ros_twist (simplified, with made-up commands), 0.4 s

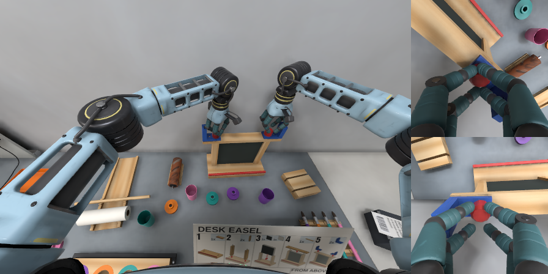R 550 -278 285, 0 -5 -100, 0 100 -5, 12, tips 19 -14 131, 19 14 131, -19 14 131, -19 -14 131. L 541 -45 275, 6 4 -100, -73 68 -2, 0, tips 22 4 129, 19 -11 130, -19 -5 130, -19 6 130. Base. Head 0 48. Camera 132 -1 689, 67 0 -74, 0 -100 0

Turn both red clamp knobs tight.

right_twist: {linear: {x: 0.002, y: 0.001, z: 0.001}, angular: {x: 0.00, y: 0.10, z: 2.01}}
right_gripper: {position: 0.013}
right_thumb: {thumb_x: 0.000, thumb_y: 0.000, thumb_z: 0.000}
right_index: {index_x: 0.000, index_y: 0.000, index_z: 0.000}
right_middle: {middle_x: 0.000, middle_y: 0.000, middle_z: 0.000}
right_ring: {ring_x: 0.000, ring_y: 0.000, ring_z: 0.000}
left_twist: {linear: {x: 0.001, y: 0.000, z: 0.000}, angular: {x: 0.00, y: 0.00, z: 0.00}}
left_gripper: {position: 0.000}
left_thumb: {thumb_x: 0.000, thumb_y: 0.000, thumb_z: 0.000}
left_index: {index_x: 0.000, index_y: 0.000, index_z: 0.000}
left_middle: {middle_x: 0.000, middle_y: 0.000, middle_z: 0.000}
left_ring: {ring_x: 0.000, ring_y: 0.000, ring_z: 0.000}
cmd_vel: {linear: {x: 0.000, y: 0.000}, angular: {z: 0.000}}
head: {pan: 0.00, tilt: 0.00}
